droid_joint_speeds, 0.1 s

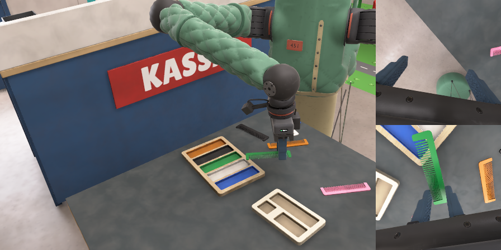R joints 112 20 -109 87 -67 79 -46, 829 39 64, -1 4 -100, -95 -30 0, 27. L joints 112 57 -100 93 102 -97 35, 809 427 132, 0 0 -100, 0 -100 0, 110. Torso joints 461. Camera 1636 173 685, -75 -38 -54, -39 92 -10

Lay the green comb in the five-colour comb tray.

[-0.02, 0.34, 0.05, 0.16, -0.06, 0.10, -0.76, 0.81, 0.00, 0.00, 0.00, 0.00, 0.00, 0.00, 0.00, 0.00, 0.002]
